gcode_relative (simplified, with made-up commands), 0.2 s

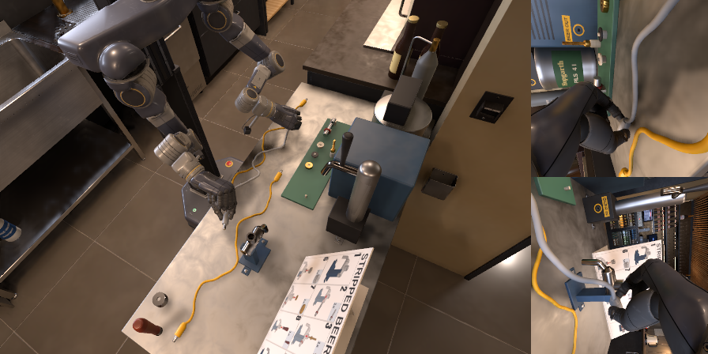R 449 -367 141, 42 -54 -73, 88 42 20, 4, tips 15 33 124, 16 59 125, 6 45 63, -10 43 56, -22 42 51. L 416 136 18, 12 69 -71, -98 20 3, 3, tips 14 -34 124, 16 -59 126, 7 -44 68, -10 -40 60, -21 -39 54. Base. Camera 796 -612 893, -34 45 -83, 87 49 -9

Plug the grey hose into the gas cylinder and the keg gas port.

T1 G91 G1 X6.5 Y17.9 Z15.0 A3.8 B-2.8 C5.5 S0.0
T2 G91 G1 X3.2 Y5.0 Z20.3 A-0.4 B1.2 C-1.5 S0.0
T2 M100 (middle) 0.0 -0.1 -1.7
T2 M100 (ring) 0.1 -0.9 -1.6
T2 M100 (little) -0.2 -1.3 -1.9
